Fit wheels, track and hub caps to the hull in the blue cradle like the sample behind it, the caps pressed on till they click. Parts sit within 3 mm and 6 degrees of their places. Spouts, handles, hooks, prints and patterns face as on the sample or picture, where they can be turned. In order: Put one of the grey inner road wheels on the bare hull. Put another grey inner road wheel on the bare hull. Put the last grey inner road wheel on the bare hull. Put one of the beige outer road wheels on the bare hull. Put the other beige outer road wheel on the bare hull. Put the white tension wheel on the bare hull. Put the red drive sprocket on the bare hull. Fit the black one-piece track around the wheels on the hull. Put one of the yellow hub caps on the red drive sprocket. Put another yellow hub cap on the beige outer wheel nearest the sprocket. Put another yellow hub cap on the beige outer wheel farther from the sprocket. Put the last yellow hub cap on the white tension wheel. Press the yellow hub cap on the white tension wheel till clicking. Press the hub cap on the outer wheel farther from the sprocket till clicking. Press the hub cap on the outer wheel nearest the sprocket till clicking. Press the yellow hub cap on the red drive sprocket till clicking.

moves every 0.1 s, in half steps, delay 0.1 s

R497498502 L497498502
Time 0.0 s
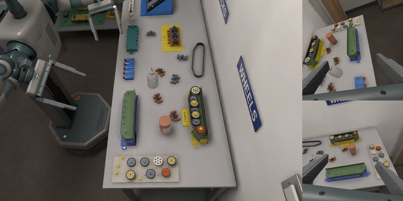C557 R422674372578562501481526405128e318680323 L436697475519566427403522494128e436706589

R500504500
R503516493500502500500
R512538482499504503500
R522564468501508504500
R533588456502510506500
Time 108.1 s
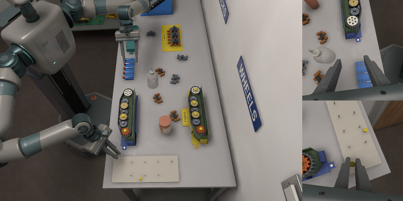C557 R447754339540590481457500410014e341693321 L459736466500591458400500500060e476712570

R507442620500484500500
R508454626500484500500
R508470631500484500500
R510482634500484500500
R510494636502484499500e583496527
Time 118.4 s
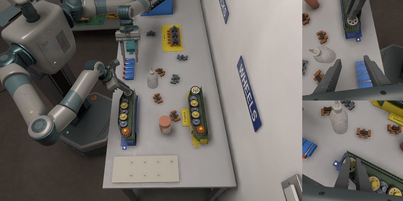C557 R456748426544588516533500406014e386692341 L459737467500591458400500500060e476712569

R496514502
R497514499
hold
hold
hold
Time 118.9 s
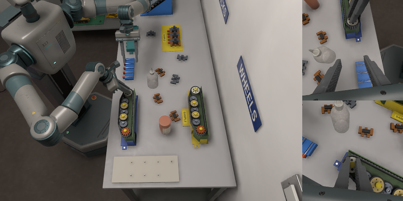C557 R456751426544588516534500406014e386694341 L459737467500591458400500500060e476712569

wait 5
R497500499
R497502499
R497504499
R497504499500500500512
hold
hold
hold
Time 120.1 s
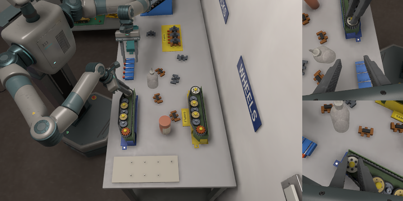C557 R456752426544588516534500406026e386695341 L459737467500591458400500500060e476712569

hold
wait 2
R497482499
R497470499e503472503
R497468499496500511500e516462510
R496480500492500521475
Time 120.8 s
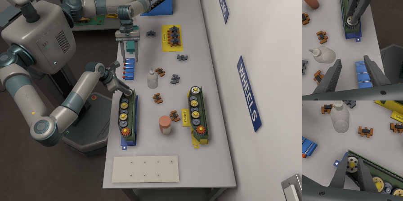C557 R456750426544588516534500406026e386693340 L459737467500591458400500500060e476712569

R496490500489500529500
R491500500487502535500
R490504498486502537500
R490504498486500537500
R491506500488500532500
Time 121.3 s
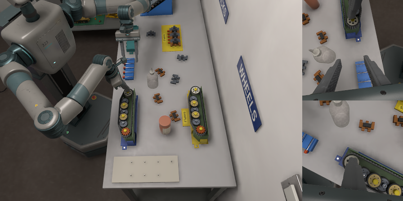C557 R456748425526596509533500406000e394685347 L459737467500591458400500500060e476712570

R491506500490500527500
R493506499493500519500
R495508498
R497518499
R497528499
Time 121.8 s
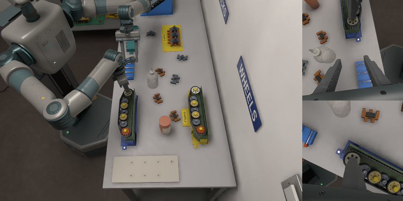C557 R455750425508600503533500406000e400683353 L459737467500591458400500500060e476712570

R497538499
R497548499
R497550499
R497548499
R497534499
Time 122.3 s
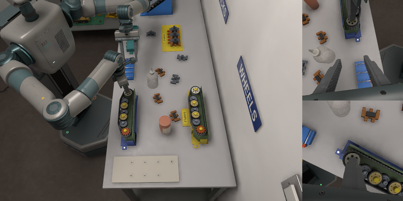C557 R455751425509600503533499406000e400685354 L458736467500591458400500500060e476712570

R497516499
R497500499
R496486495
R493480479
R488476455
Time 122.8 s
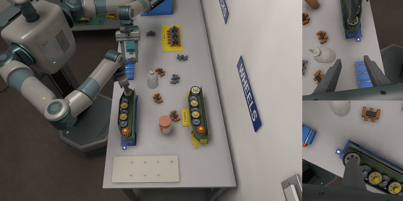C557 R455751425507600503533500406000e400684353 L459737467499591458400500500060e476712569

R480482423e448488449
R476490401
R478502400
R483510415
R488524446
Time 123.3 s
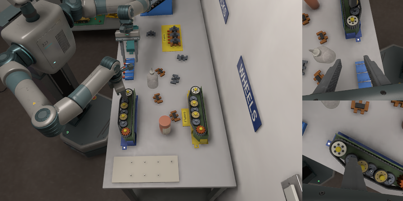C557 R451748409508600503533500406000e388683343 L459736467500591458400500500060e476712570

R493534475
R497544493
R497548497
R497550497
R497548497
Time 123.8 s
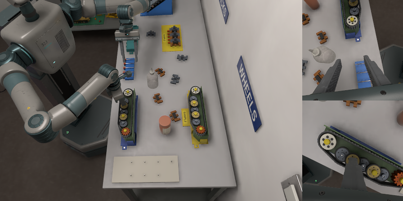C557 R450751404509600503533500406000e386685341 L458736467500590457400500500060e476712570

R497534497
R497518497
R497500497
R497486495
R498480481
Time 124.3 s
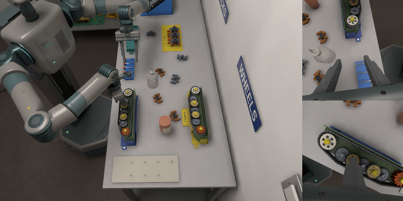C557 R451751404508600503533500406000e386685341 L459737467500591458400500500060e476712569

R496478462
R496482438
R496490420
R498500419
R497510433
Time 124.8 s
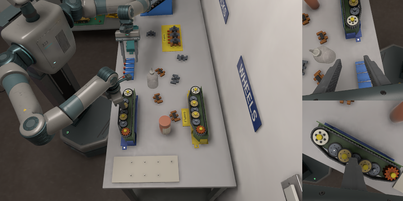C557 R451748396508600503533500406000e381684337 L459736467500591458400500500060e476712570

R498522457
R497534479e490516493
R497544495e499522498
R497548499e500522500
R497550499
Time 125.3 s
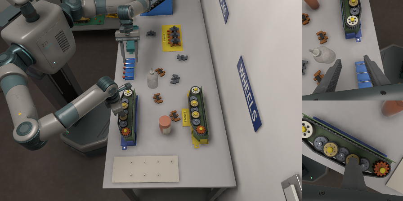C557 R450751387509600503533500406000e376686334 L459736467500591458400500500060e476712570

R497548499
R497534499
R497518499
R497500499
R498486496
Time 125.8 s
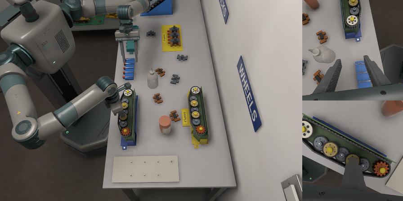C557 R450751387509600503533500406000e377685334 L459737467500591458400500500060e476713569

R501480479
R506478455
R510482427
R514490403
R515500400
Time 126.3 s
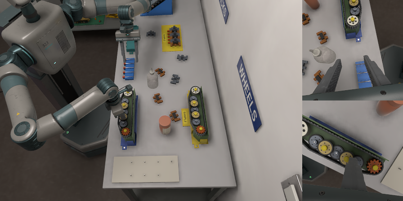C557 R452748381508600503533500406000e375684333 L459736467500591458400500500060e476712569

R514510416
R509524447
R503534474
R499542494
R497550499
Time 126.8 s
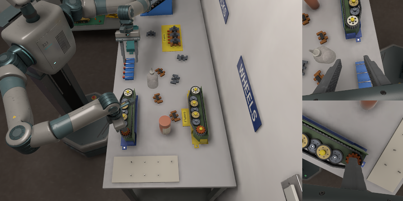C557 R455751366508600503533500406000e370686331 L459736467500591458400500500060e476712569

R497552499
hold
hold
hold
hold
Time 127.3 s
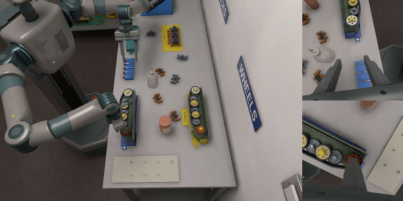C557 R455751366510600502533499406000e370687331 L458736467500590457400500500060e476712569

hold
R497534499
R497516499
R497498499
R499480498500500500540e497482499
R504456498500500496540
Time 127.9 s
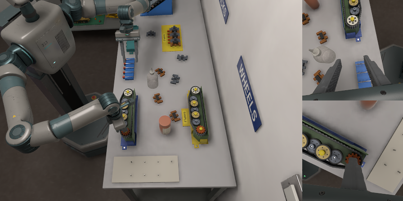C557 R455751366508600503533500406000e371687331 L459737467500591458400500500060e476713569

R512432501503500492540
R526420503507500481520
R543420502510500473500
R555430499512500468500
R555440499510500469500
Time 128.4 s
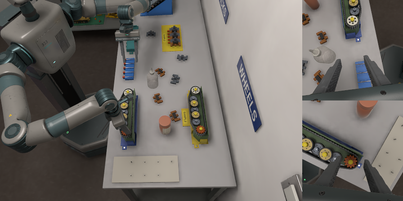C557 R459739366516599506533500406060e369682330 L459736467500591458400500500060e476711570

R543454498508500474500
R529466500505500482500
R513480500504500489500
R505490502
hold
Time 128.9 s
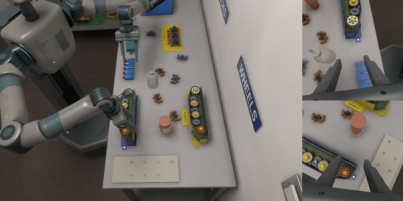C557 R467730365532594511533500406060e367681329 L459736467500591458400500500060e476712570

hold
hold
hold
hold
R497500503
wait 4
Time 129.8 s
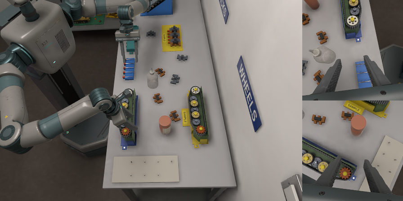C557 R468730365532594512533500406060e367681329 L459737467500591458400500500060e476712570

hold
hold
hold
hold
hold
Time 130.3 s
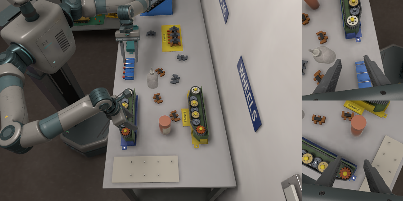C557 R468730365532594512533500406060e367681329 L459737467500591458400500500060e476712570

hold
hold
hold
hold
hold
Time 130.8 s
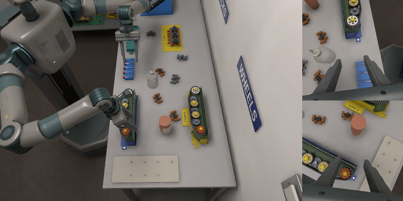C557 R468730365532594512533500406060e367681329 L459737467500591458400500500060e476712570

done
